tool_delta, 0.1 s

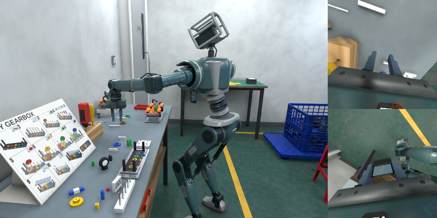R 256 424 1797, 0 100 0, 74 1 -67, 51. L -282 405 1203, 0 100 -1, 100 0 -7, 34. Base. Camera 1298, 0 27 96, 100 1 0

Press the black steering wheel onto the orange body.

R500500500500500500491 L500500500500500500500 B487518427
